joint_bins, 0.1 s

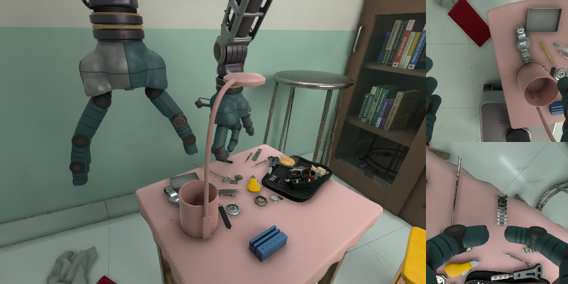R joints -9 86 -25 58 4 37 50, 834 -147 43, 3 -4 -100, 68 -73 5, 22, tips 0 -27 207, 37 163 208, 0 24 210, -37 163 208. L joints -14 60 -20 99 -7 24 100, 680 153 191, 0 0 -100, 0 -100 0, 202, tips 0 120 232, 37 -117 234, 0 -117 234, -37 -117 234. Torso joints 68. Camera 225 159 444, 82 -33 -46, -37 -93 1

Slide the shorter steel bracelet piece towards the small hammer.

130 133 128 120 128 131 128 28 128 128 128 128 128 128 128 128 128 128 128 128 128 128 128 128 128 128 128 255 128 128 128 128 128 128 128 128 128 128 128 128 128
